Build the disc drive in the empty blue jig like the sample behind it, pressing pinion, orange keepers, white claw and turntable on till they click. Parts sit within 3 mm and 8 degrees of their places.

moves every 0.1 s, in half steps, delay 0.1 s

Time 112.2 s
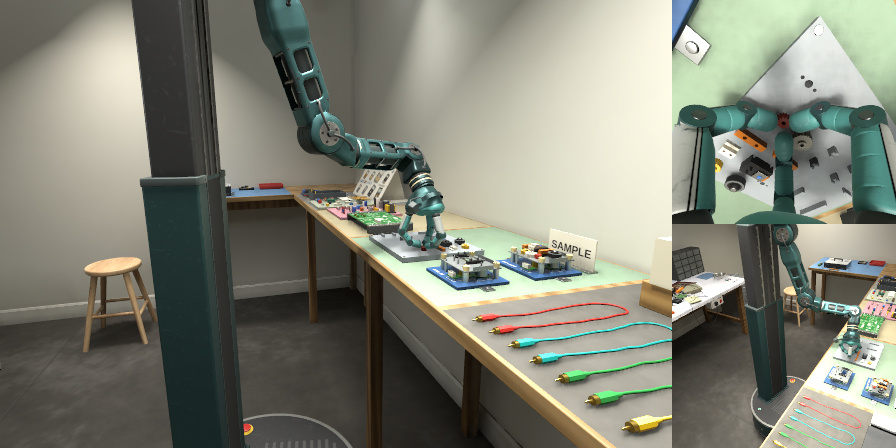C512 R557568494500600500450500587013t500484635i512507635m487507635e492495478

hold
hold
hold
Rt500504500i496498500m504498500
hold
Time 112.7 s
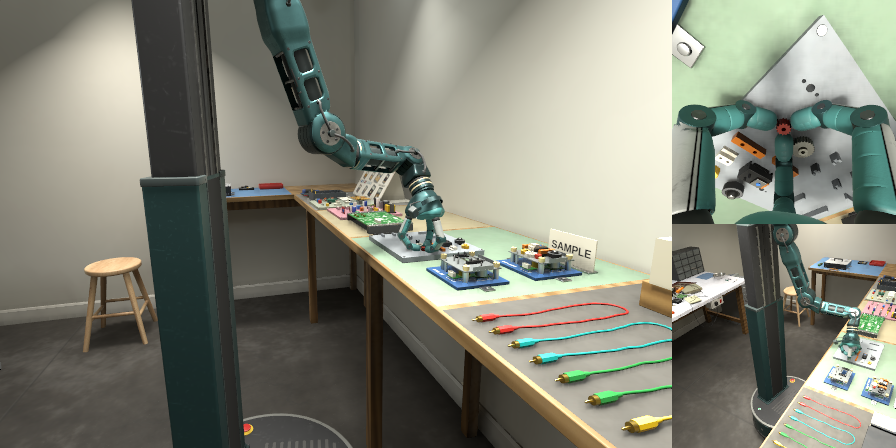C512 R557570494500600500450500587016t500483636i514508636m485508636e492495478

Rt500504500i496498500m504498500
Rt500504500i496498500m504498500
Rt500500499i499499499m501499499
R500502500t500502497i496497496m504497496
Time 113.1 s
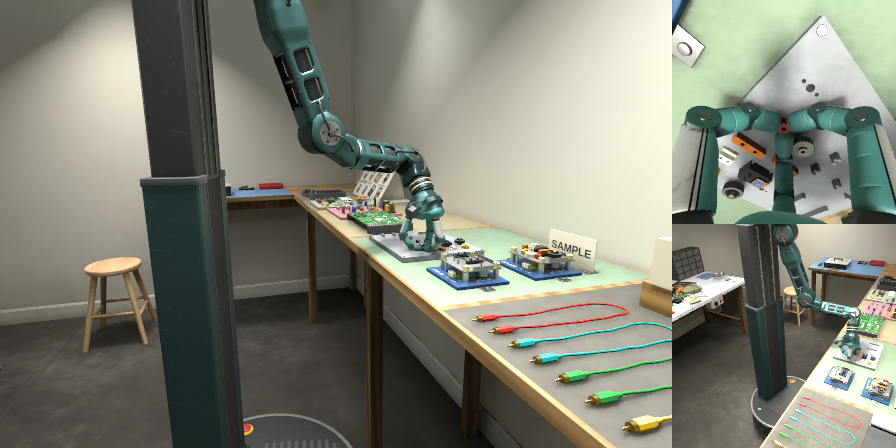C512 R557570494500600500450500587008t500488637i511506637m489506637e492495478

Rt500505496i493496494m507496494
Ri492496494m508496494
Ri493496495m507496495
hold
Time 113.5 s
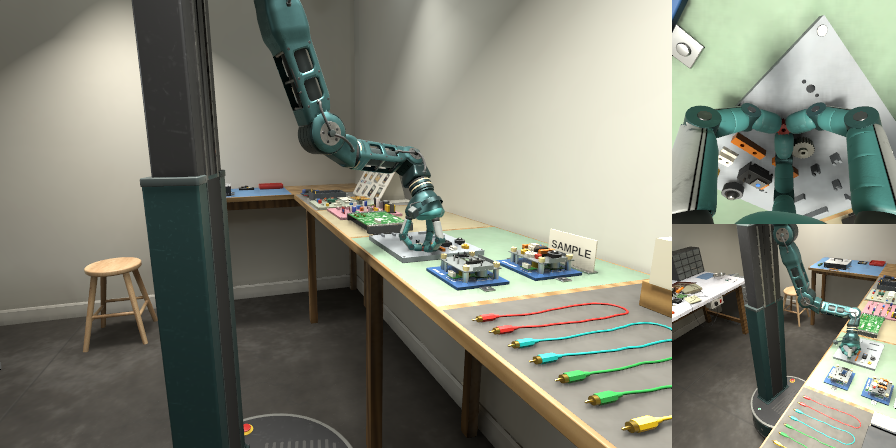C512 R557570494500600500450500587007t500488635i510506635m490506635e492495478

hold
R501482494
R505464485500498500500
R510456455500490500500
R516458424500482500500
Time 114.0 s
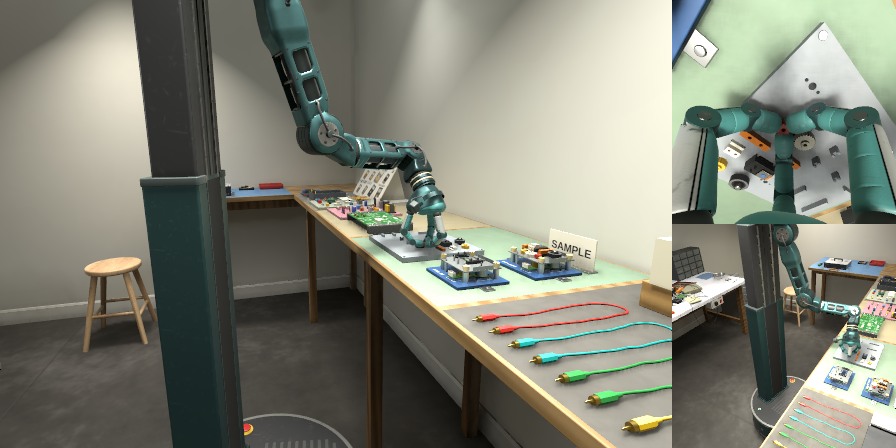C512 R558566492500600501449500586007t500488635i510506635m490506635e491495477

R519466398500476500500
R523476390500474500500
R523486386498474500500
R523492386498474500500
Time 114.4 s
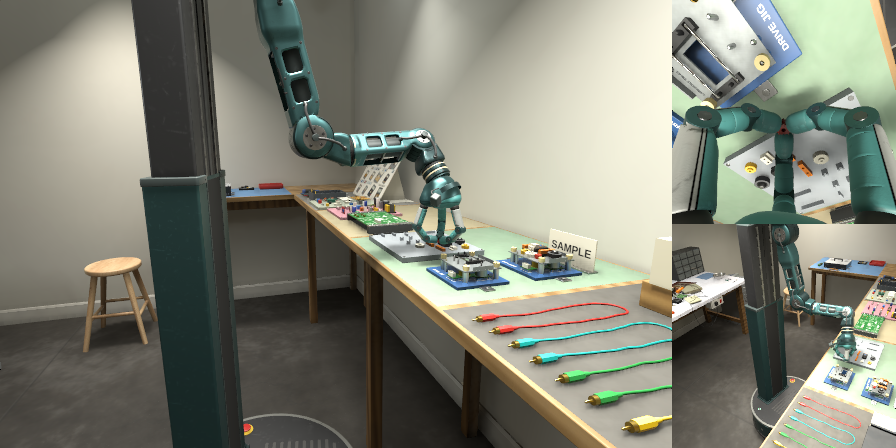C512 R562559472500600501436499577007t500488635i510506635m490506635e487497470

R523500390498474500500
R521508398498476500500
R516514424498482500500
R511518453500488500500
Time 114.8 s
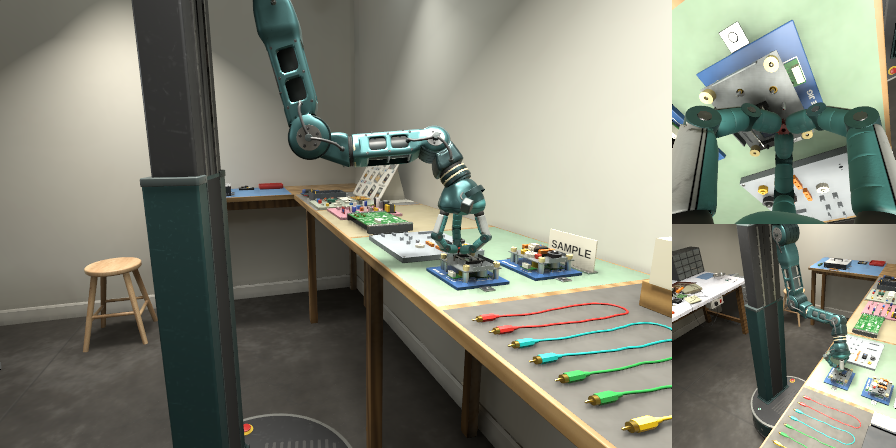C512 R566560450499600501424499565007t500488635i510506635m490506635e487497465

R506512479
hold
hold
R498500502
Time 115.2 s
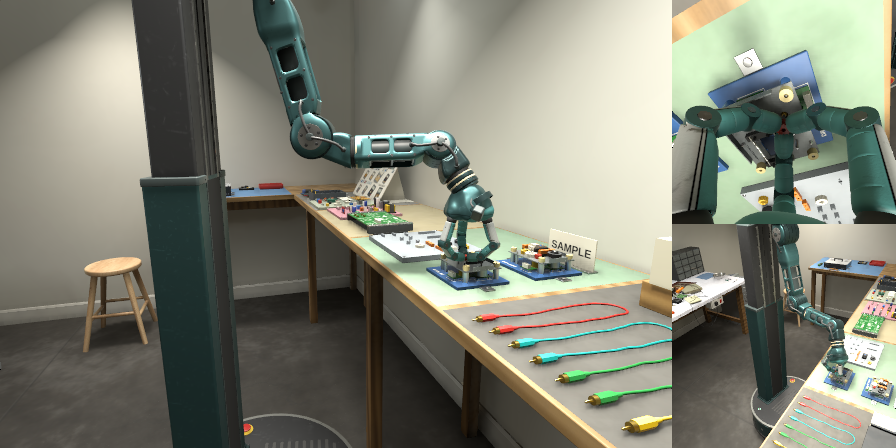C512 R567562446499600501421499562007t500488635i510506635m490506635e489496463

hold
hold
R500504500498500498500
R500508500
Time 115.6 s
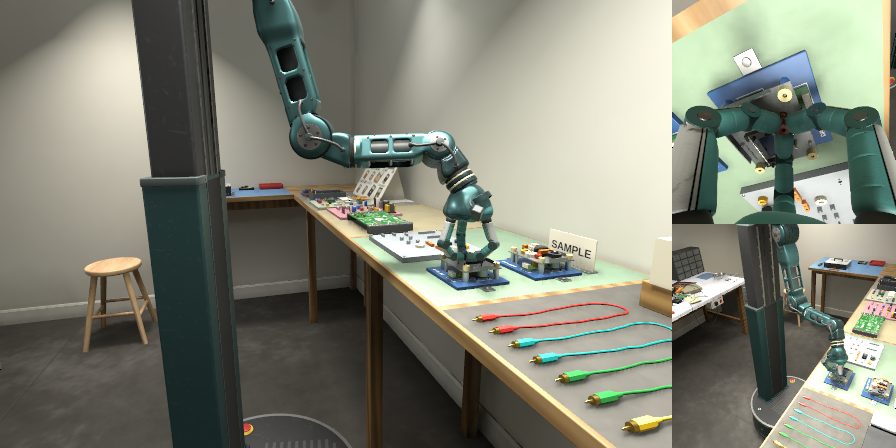C512 R567562446500600501421499562007t500488635i510506635m490506635e488497463

R500510502
R500508500
R500506500
R500506500
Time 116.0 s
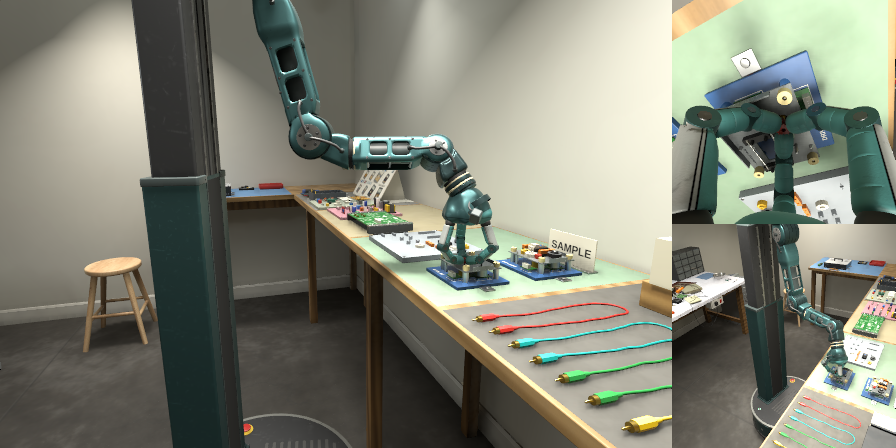C512 R567564446500600500421500562007t500488635i510506635m490506635e488497464

R500508500
R500510500
hold
hold
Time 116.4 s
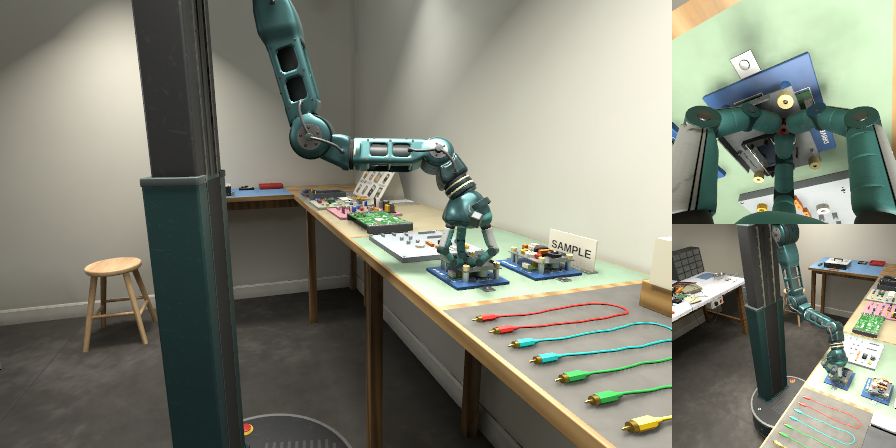C512 R567565446501600500421501562007t500488635i510506635m490506635e488497464

hold
Rt500502499i496498498m504498498
Rt500500501i499500500m501500500
Rt500499500i501500500m499500500
Rt500498500i501501500m498501500
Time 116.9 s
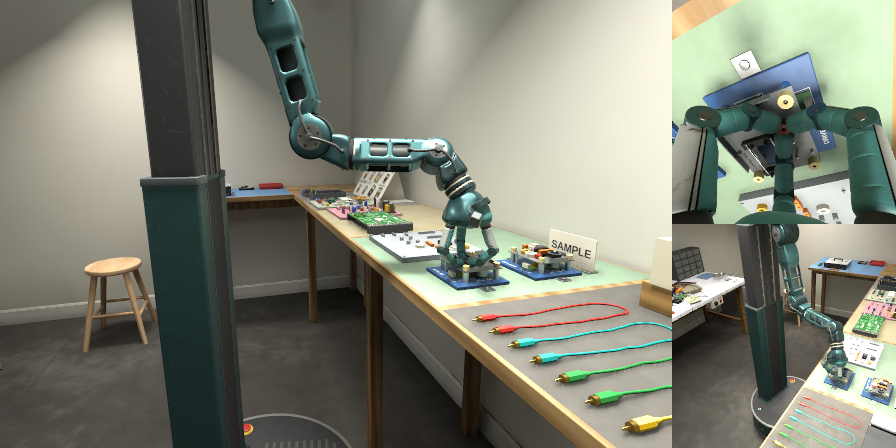C512 R567565446501600500421501562007t500488636i510506636m490506635e488497464

Rt500497499i502501499
Rt500496500i502501499m497502500
Rt500495500i503502499m496502500
Rt500495501i502501500m496502500
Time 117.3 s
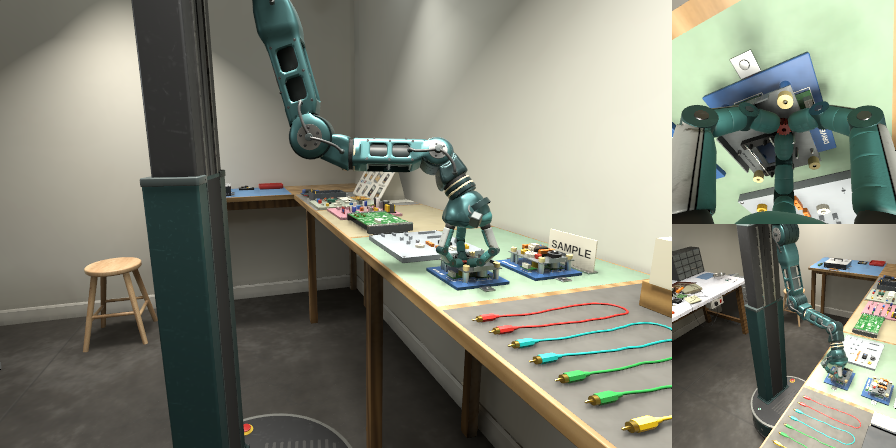C512 R567565446501600500421501562011t500486634i512507635m488507635e488497464

Rm496502500
hold
R500498500
R500488500t500498502
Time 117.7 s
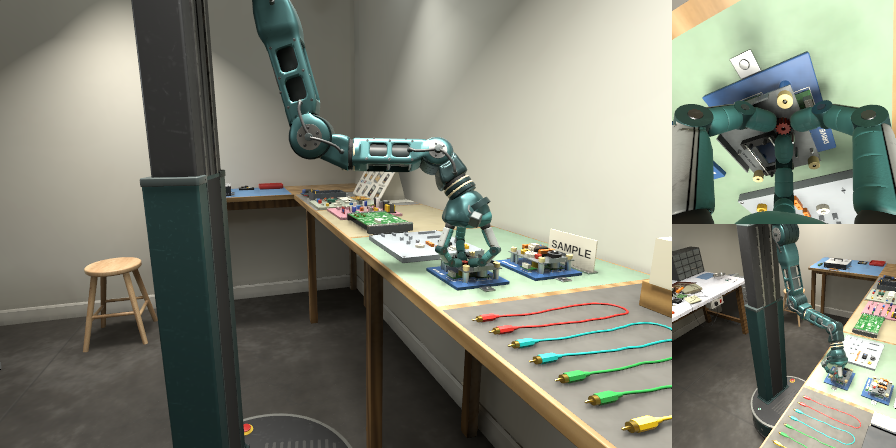C512 R567565446501600500421501562018t500483634i514508635m484509635e488497464

R500480498
R500476498t500501500i501500500m502499500
R500480498t500501500i501501501m501499501
hold
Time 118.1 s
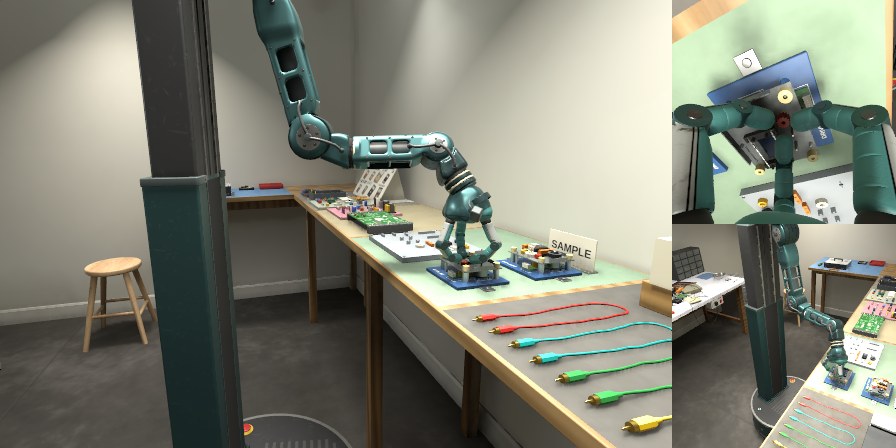C512 R567562446501600500421501562019t500481636i514508635m484509635e488497464

Ri501501501
hold
hold
Rt500505500i496498500m504498500
hold
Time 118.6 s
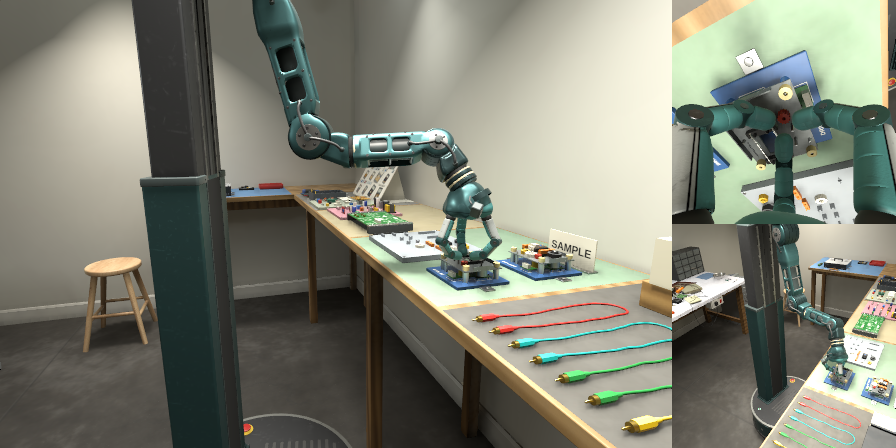C512 R567561446501600500421500562019t500482636i515509636m484509636e488497464

Ri496498500m504498500
Rt500504500i496498500m504498500
Ri496498500m504498500
Rt500504500i496498500m504498500
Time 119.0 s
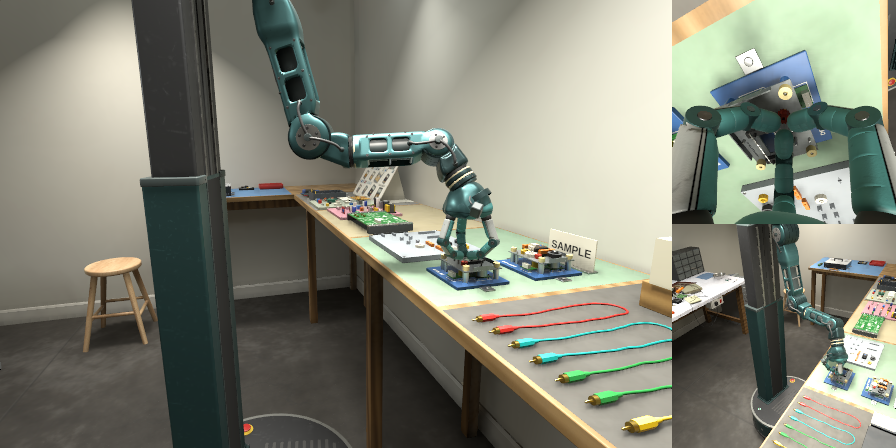C512 R567561446501600500421500562008t500488636i511506636m489506636e488497464

Rt500504500i496498500m504498500
Rt500504500i496498500m504498500
Rt500504500i496498500m504498500
Rt500501499i498499498m502499498
R502504500t500503498i496498497m504498497
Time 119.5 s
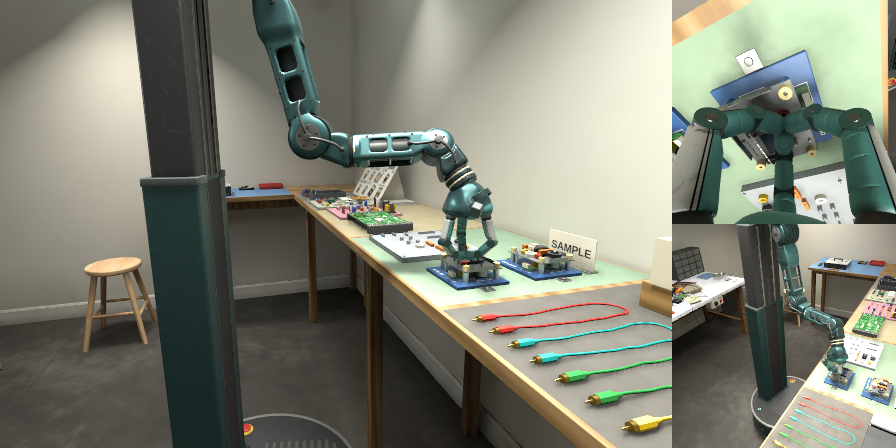C512 R567561446501600500421500562000t500492637i507504638m493504638e488497464

R502512500500498502500i495497497
R502516500
R502518500
R500518500i496498497
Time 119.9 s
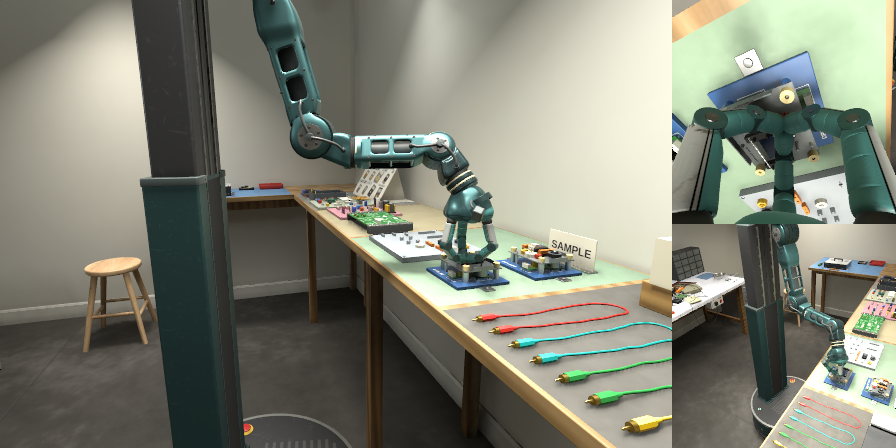C512 R568563446500600500421500561000t500492637i507504637m493504637e489496463

R498522502
R500526502t500511492i485492487m515491487
R500532502t500519484i476486474m525486474
R500532500t500522480i471483466m528484467
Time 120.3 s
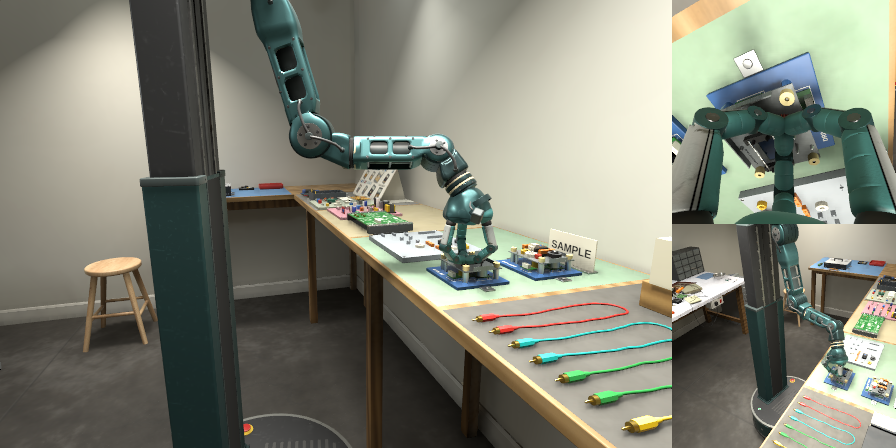C512 R567564446501600499421501561000t500494634i506504635m494504634e489496463

Ri472484468m528484469
hold
hold
R500514502t500519484i474485472m526485473
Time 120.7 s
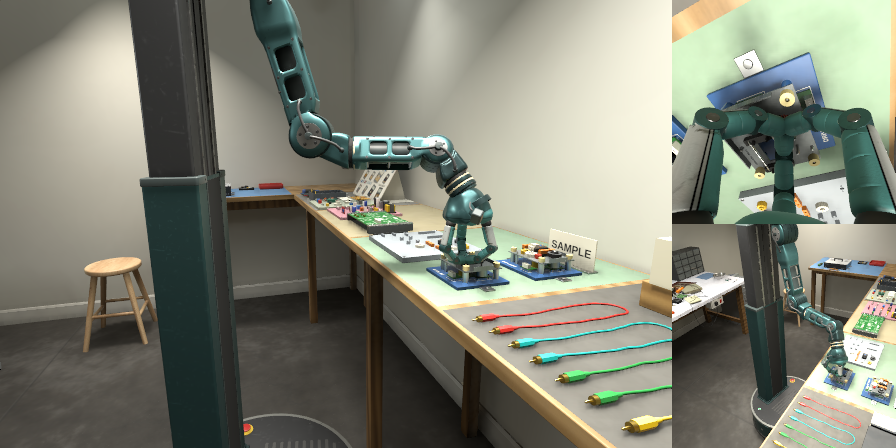C512 R567564446501600499421501561000t500494634i506504634m494504634e489496463

R499496506502502502500t500509492i485491486m515491487
R497484526500512502500t500496500i500500498m500500499
R491472549500526500500t500491502i507504502m493504502
R485472568500534500500
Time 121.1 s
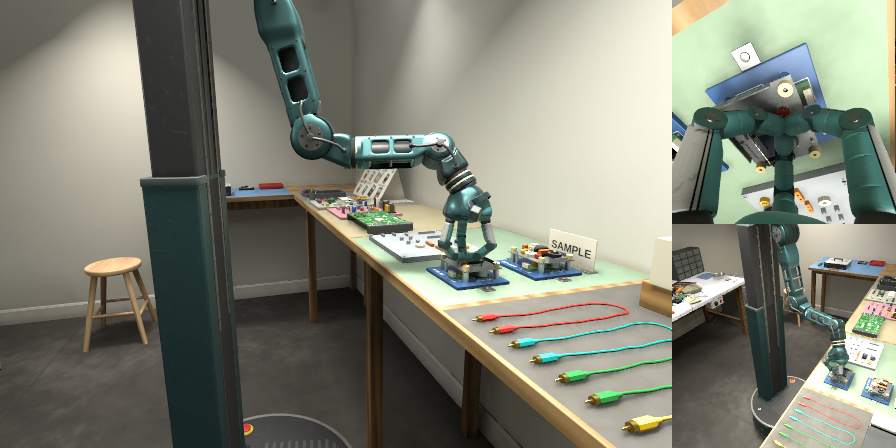C512 R567562449500600500424500565000t500492634i507504635m493504634e488497464

R482480574500538500500
R486490577500538500500i502501500
R488496575500538500500
R488498575500538502500
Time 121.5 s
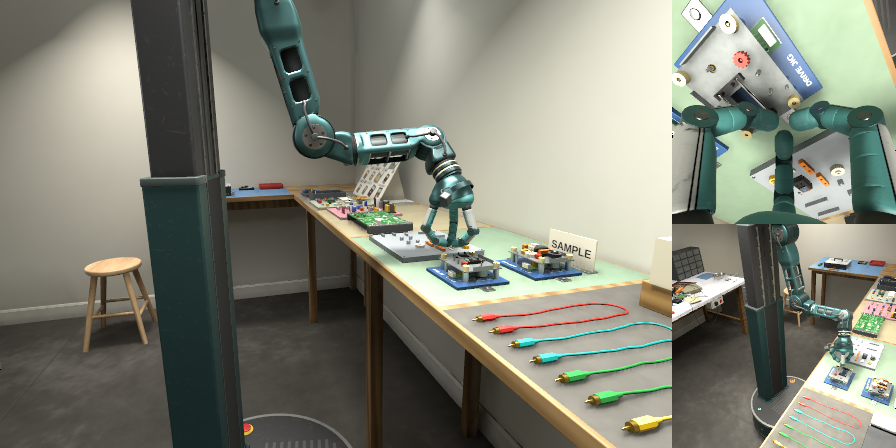C512 R564558464501600499444501583013t500485637i513507637m487507637e488496468

R486498577502540502500
R486498577502540500500
R484502576502538500500
R486502577500538500500
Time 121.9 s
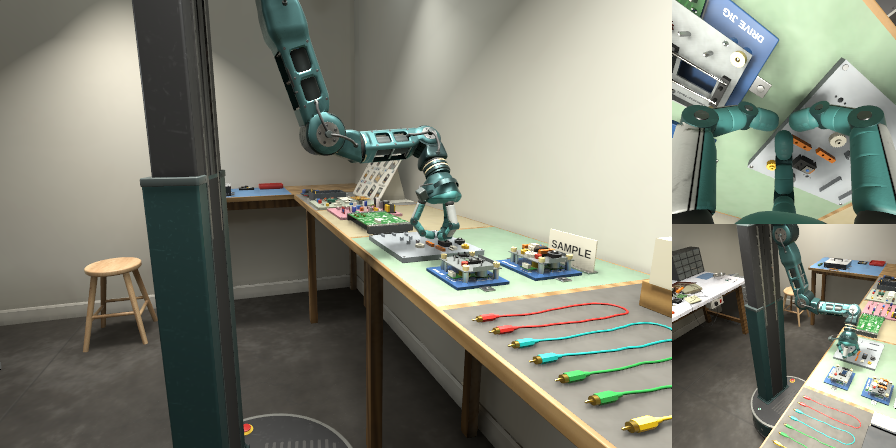C512 R561558479500600499469501595013t500485637i512507636m487507637e493495473

R486504577500538500500
R486508577502538502500
R486512573502538502500
R489514559502532500500
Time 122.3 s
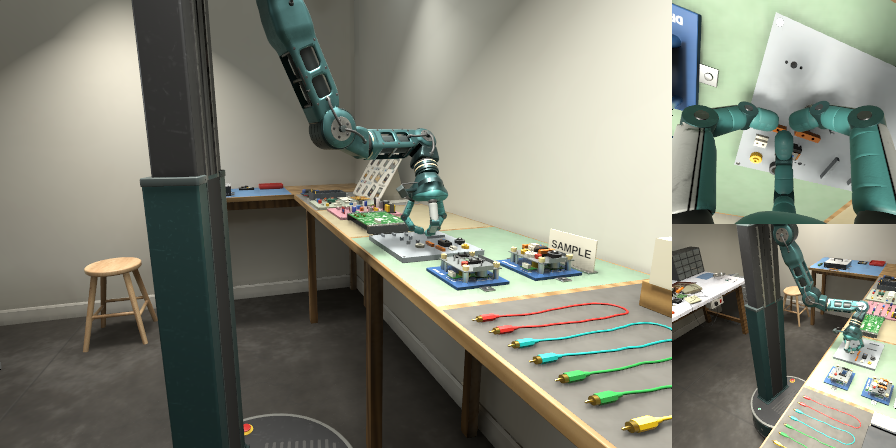C512 R558559495500600499495501600013t500485637i513507636m487507637e499492481

R492516543500522500500
R496512522500512500500
R499504508502504500500
hold
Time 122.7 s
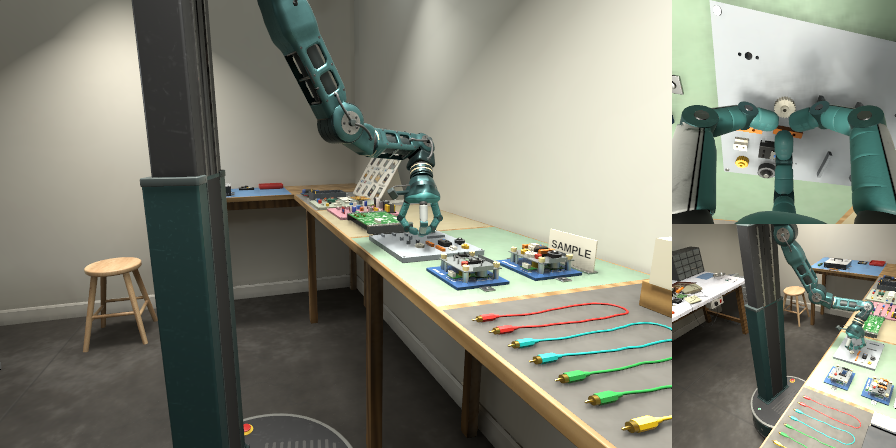C512 R556562503500600499509501600013t500485637i513507636m487507637e503489487

hold
R500516500
R500530500
R500534502
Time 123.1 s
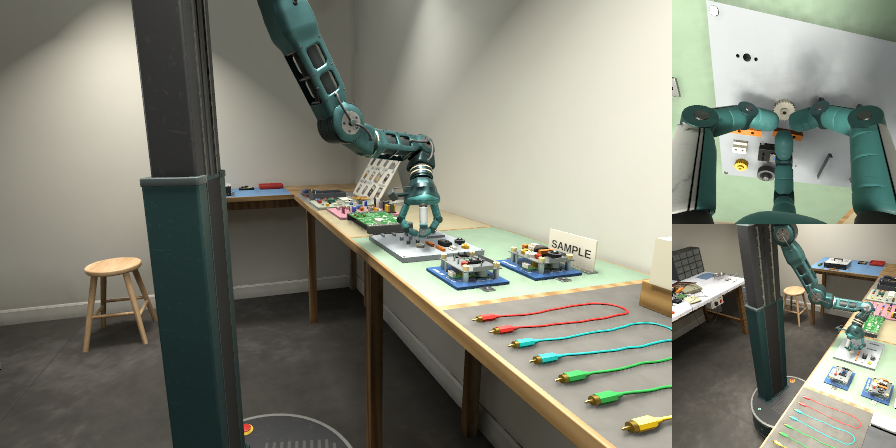C512 R556564503500600500509500600013t500485637i513507636m487507637e504489487

R500526500
R500514500
hold
hold
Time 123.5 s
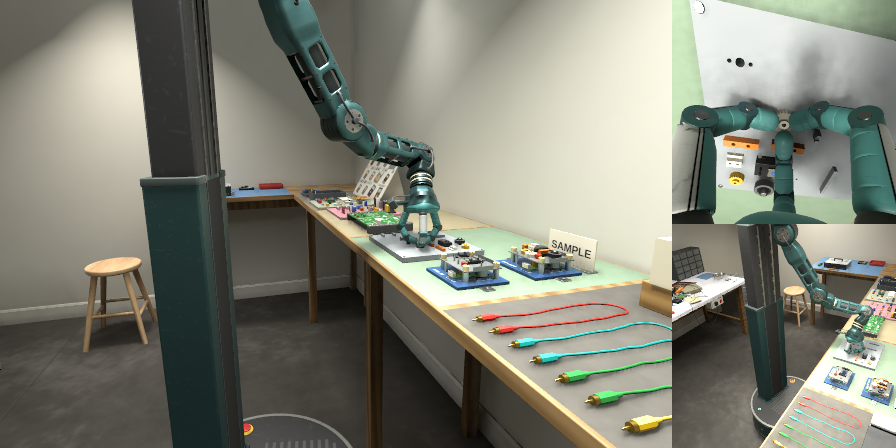C512 R556568503500600500509500600013t500485637i513507636m487507637e505488488

hold
Rt500505500i496498500m505497500
hold
Rt500505500i496498500
Ri496498500m505497500
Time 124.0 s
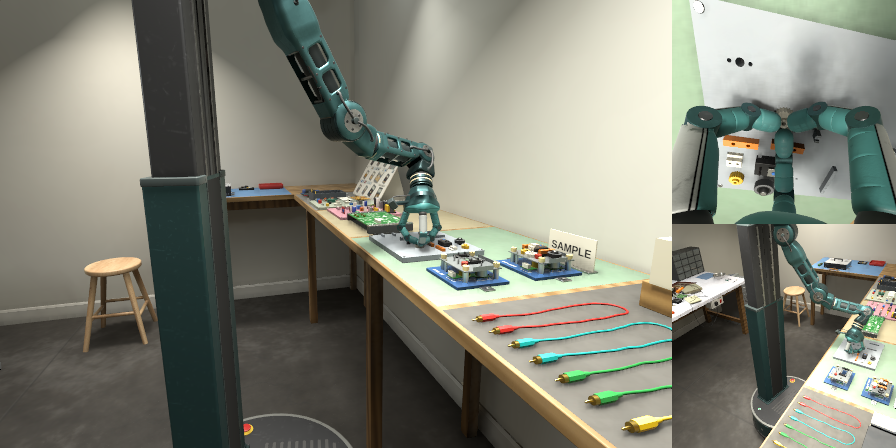C512 R556568503500600500509500600006t500489637i510506636m490506637e505488488

Rt500500499i499500500m501500500
Rt500503498i496498497m504498497
Rt500503497i495497495m505497495
hold
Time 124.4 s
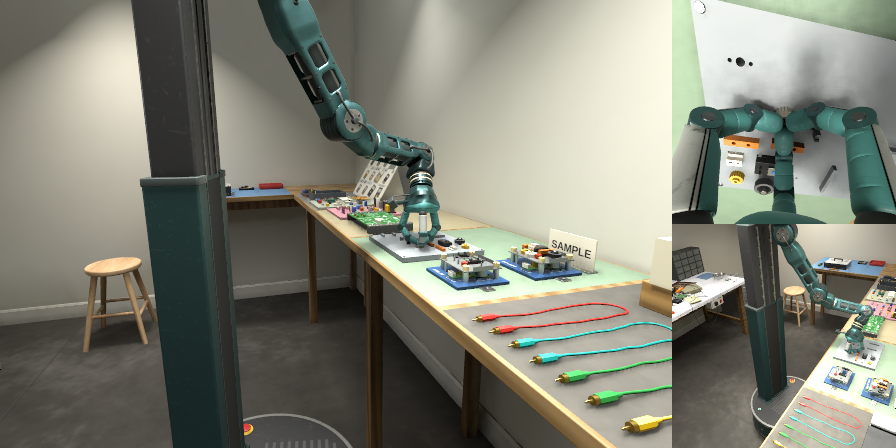C512 R556568503500600500509500600004t500490637i510506637m492505637e505488488

Rt500504497i494496495
Ri493496495m506496495
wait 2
R495500493
R492498488
R490500486
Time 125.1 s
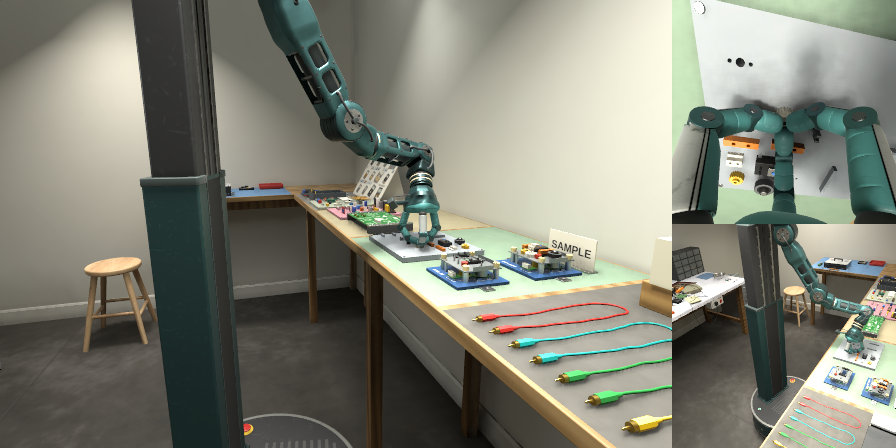C512 R556568502500600500509500600004t500490636i510506637m492505637e505488487

R492502488
R494502491
hold
hold
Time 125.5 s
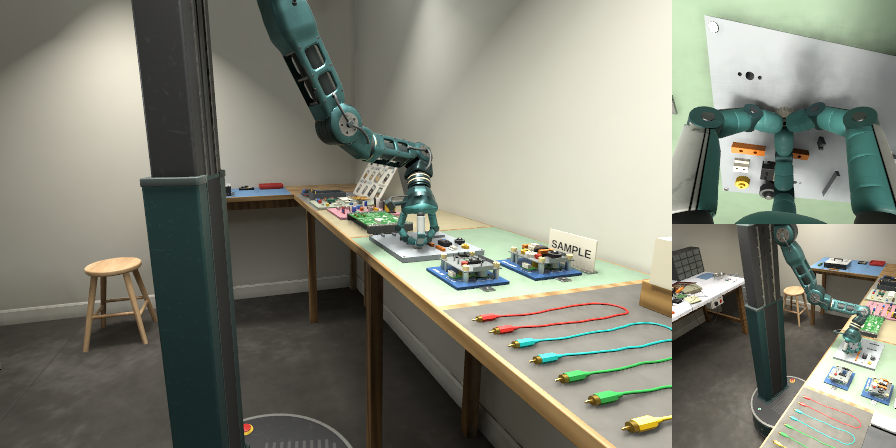C512 R554568500500600500509500600004t500490636i510506637m492505637e502490485

hold
Rt500502499i496498498m503498498
Rt500501500i499500500m501500500
Rt500499500i501501500m499501500
Rt500498500i502501500m498501500
Rt500497500i503502500m497502500
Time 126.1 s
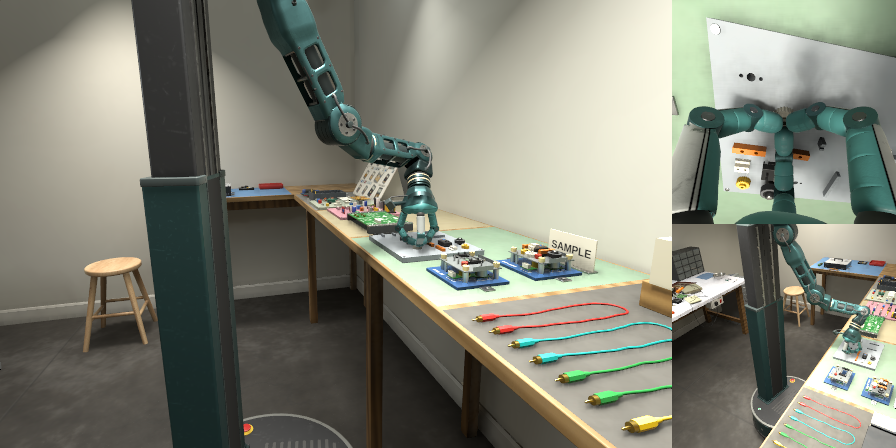C512 R554568500500600500509500600005t500489636i510506637m491505637e502490485

Rt500496500i503502500m497502500
Rt500492500i508505500m492505500
Rt500491500i510506500m491505500
Ri506503500m493504500
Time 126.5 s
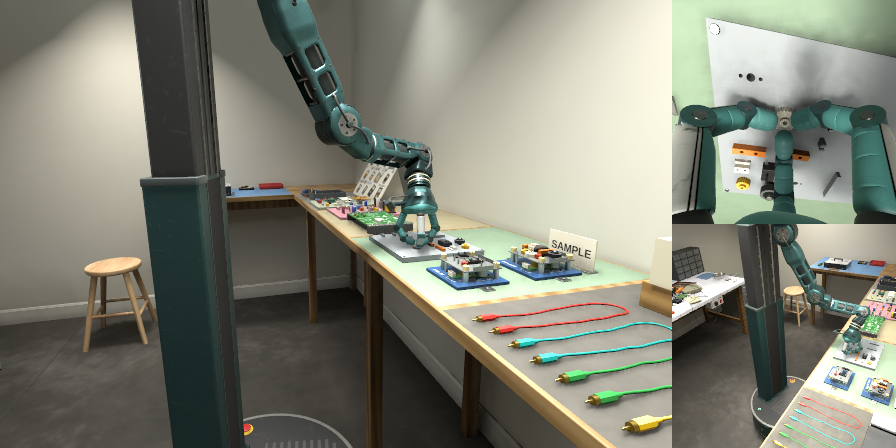C512 R554568500500600500509500600018t500482636i516509637m486508636e502490485

hold
hold
hold
R500498500500496500500
R500494500500486500500
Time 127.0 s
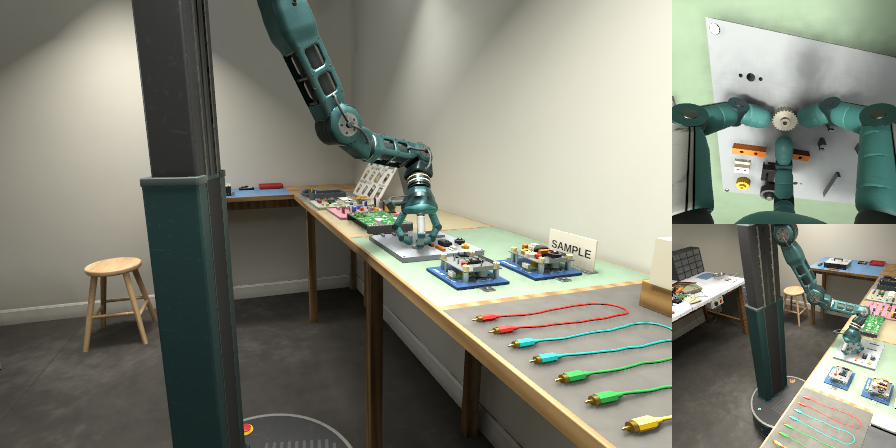C512 R554568500500600500509500600028t500478636i520511637m481511637e502490485

R498492500500476500500
R500492500500468500500
R498496500500464500500
R500496500500462500500
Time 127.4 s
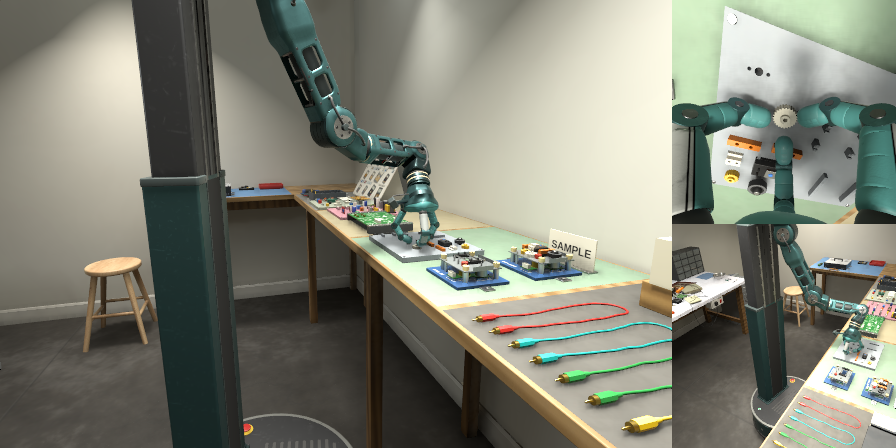C512 R554567500499600500491500600028t500478636i520511637m481511637e499491484

R498498500500462500500
R502498500500464498500
R500498500500464500500
R500496500500464500500
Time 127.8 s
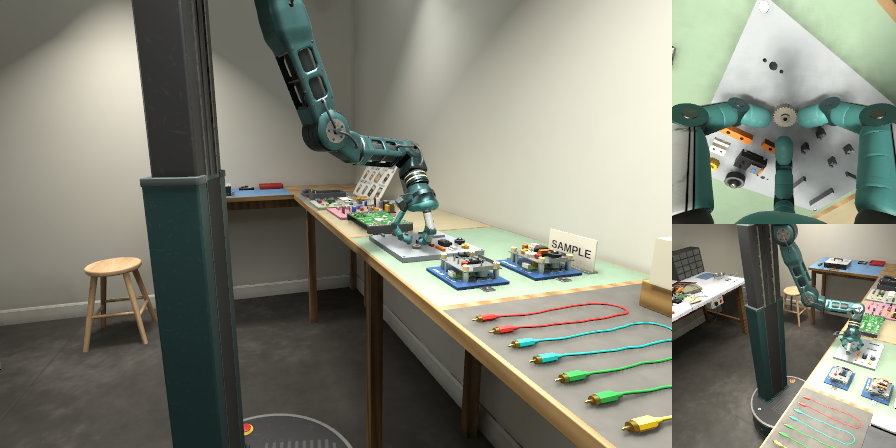C512 R554566500500600500465500594028t500478636i520511637m481511637e495493482

R500498500500472500500
R500500500500486498500
R500500500
R500500500500500500500
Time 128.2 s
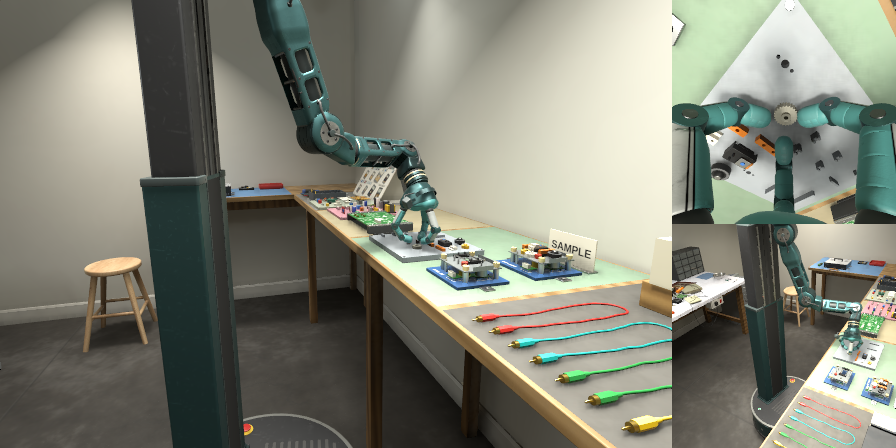C512 R554566500500600500450500587028t500478636i520511637m481511637e492494480

hold
R500500500
R498506500
R496516499
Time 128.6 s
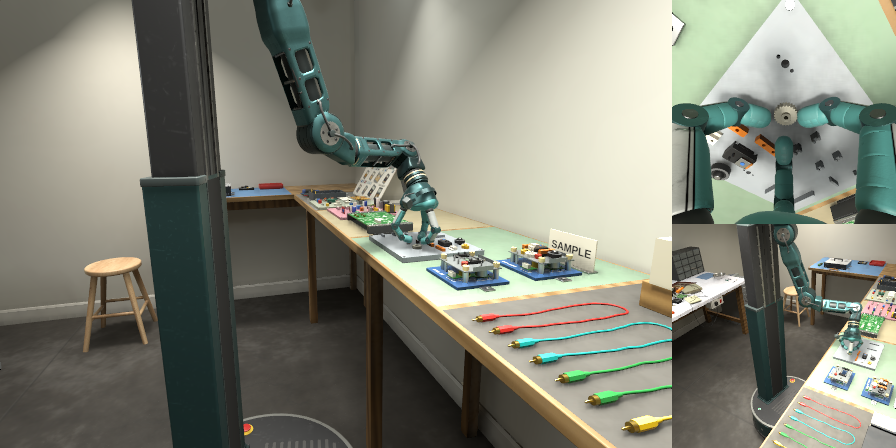C512 R554566500500600500451500587028t500478636i520511637m481511637e491494480

R494522499
R498522500
R498516500
hold
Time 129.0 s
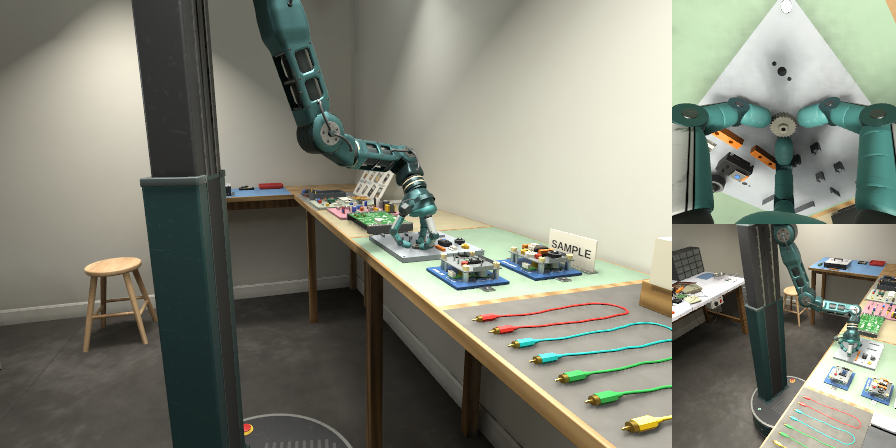C512 R553570500500600500451500587028t500478636i520511637m481511637e492494480

hold
R500502500t500504500i498499500m502499500
Rt500506500i496498500m504498500
hold
Rt500504500i496498500m504498500
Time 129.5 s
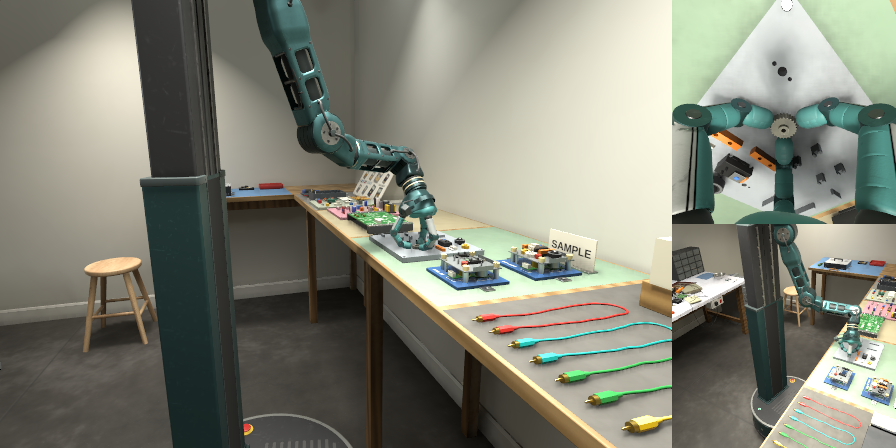C512 R553570500500600500451500587024t500481636i518511636m482510636e492494480

Rt500498500i499500500m500500501
Rt500500499i497498498m503498498
Rt500503497i494496496m506496496
Rt500506496i492495494m508495494
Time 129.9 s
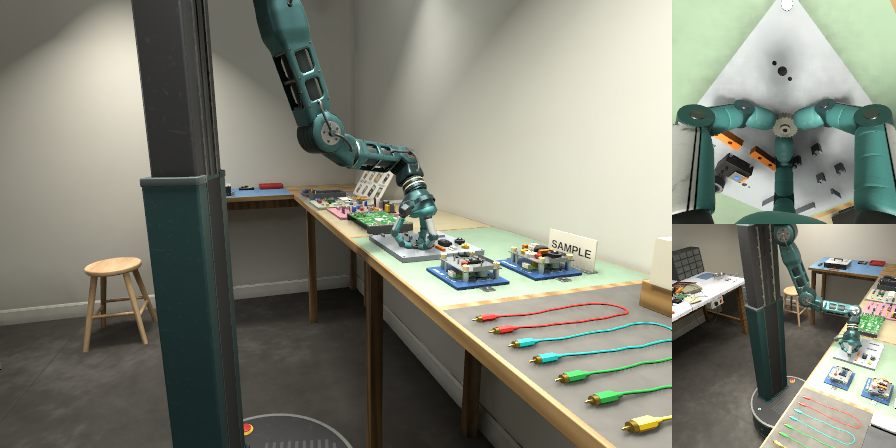C512 R553570500500600500451500587020t500482636i516509636m484509636e492494480

Rt500505497
Ri493496496m507496496
hold
hold
R501482496500502500500
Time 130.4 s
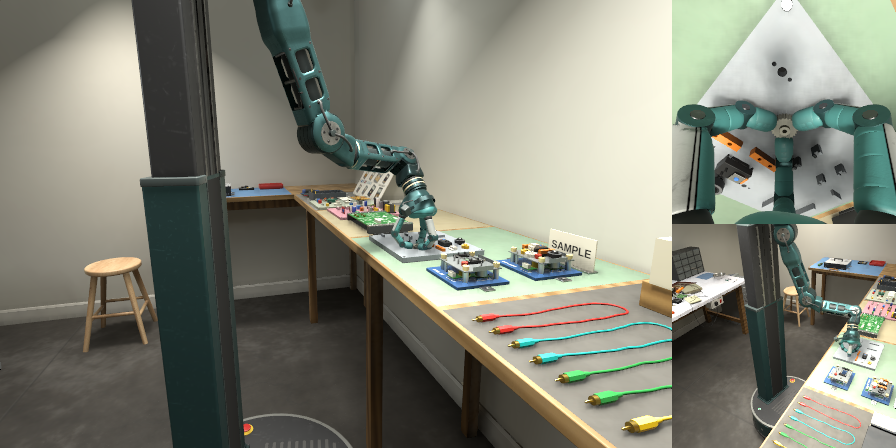C512 R553570500500600500451500587017t500483635i515509635m485508635e492494480

R503466486500506500500
R509456461500516500500
R516456434500528500500
R520462416500536500500
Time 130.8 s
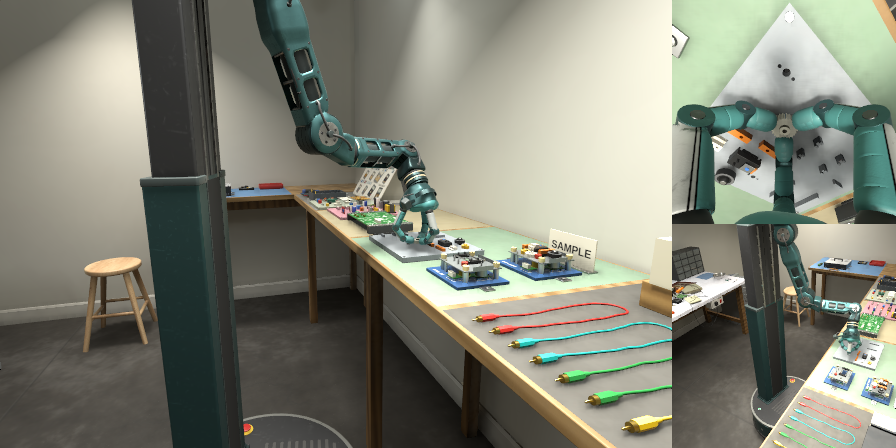C512 R554565497500600500455500589017t500483635i515509635m485508635e491495479

R521474408500538500500
R522484406500538500500
R523490409500540500500
R523494409500540500500
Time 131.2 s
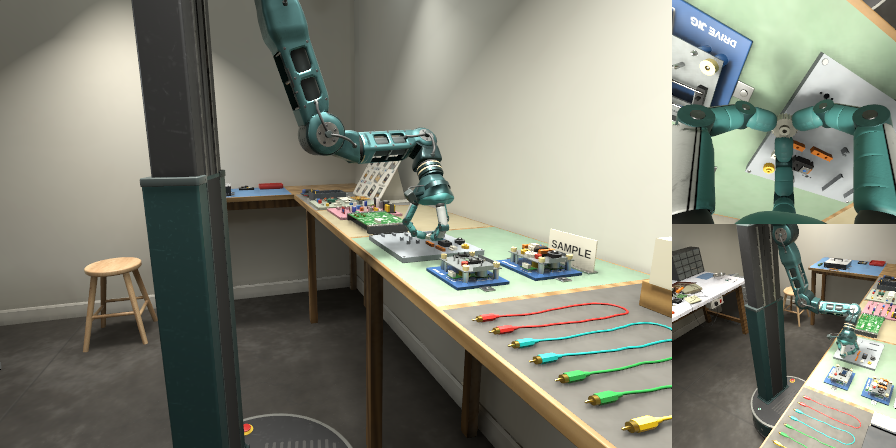C512 R558559478500600501480499598017t500483635i515509635m485508635e493495474

R523498409498540500500
R521502408498538500500
R520506414498536500500
R514514434498528500500
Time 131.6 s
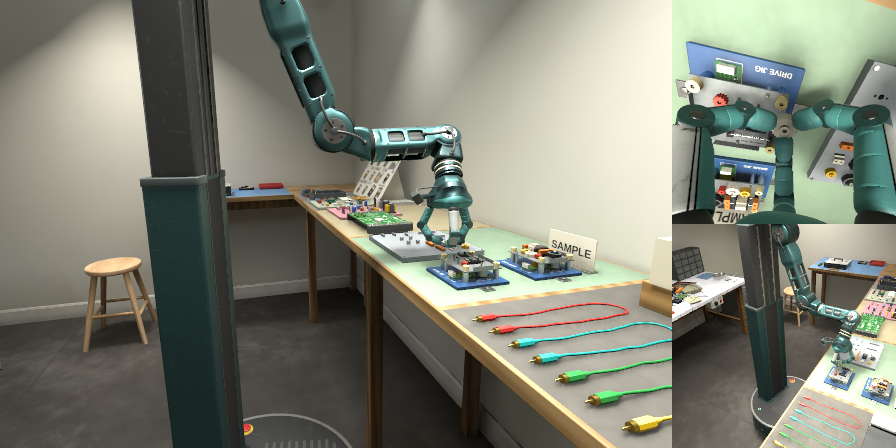C512 R563558460500600501508499600017t500483635i515509635m485508635e499493469

R510518459498518500500
R503512482
R501504496
R500500500500500500500
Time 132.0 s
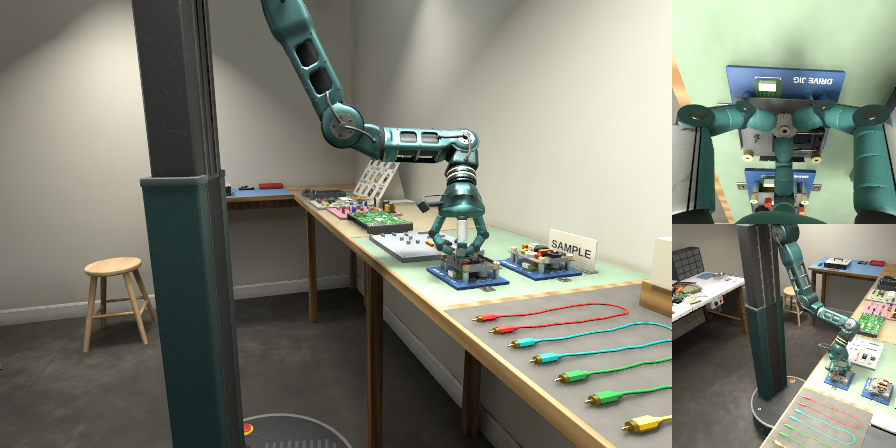C512 R565561450500600501522499597017t500483635i515509635m485508635e504491466

hold
R500500500
R500504500
R502506500
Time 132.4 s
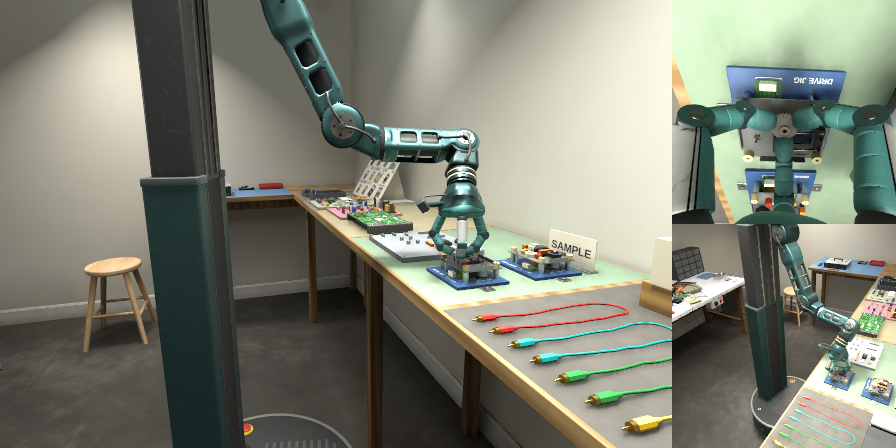C512 R565561450500600501522499597017t500483635i515509635m485508635e504491466

R502508500
R502508500
R500508500500500502500
R500506500
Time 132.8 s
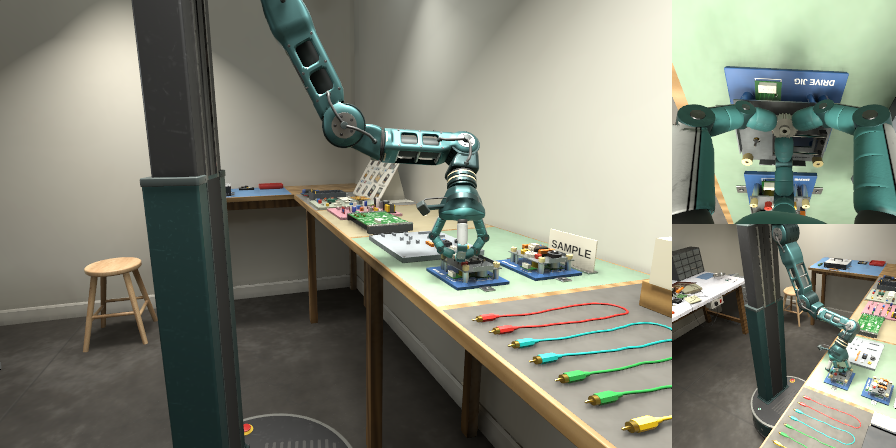C512 R565563450500600501522499597017t500483635i515509635m485508635e505491466

R500508500
R500508500
R500506500
hold
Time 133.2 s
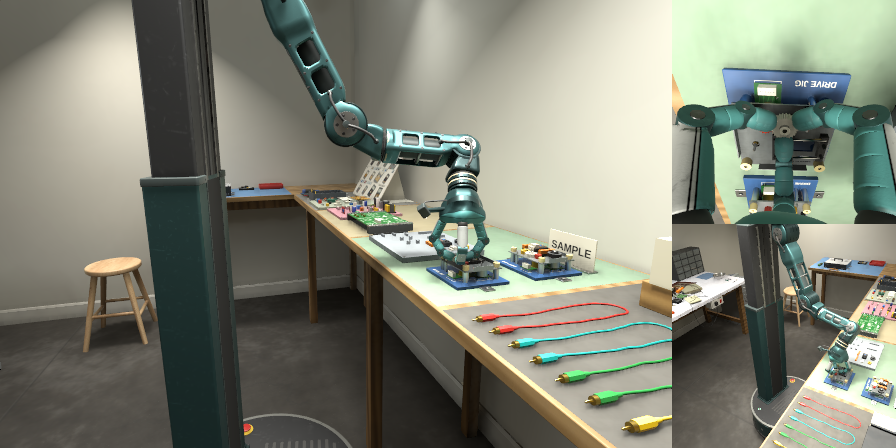C512 R566564450499600500522500597017t500483635i515509635m485508635e506491466

R500504500500500500500
hold
Rt500503499i494497496m505497497
Rt500501500i498499499m502499499
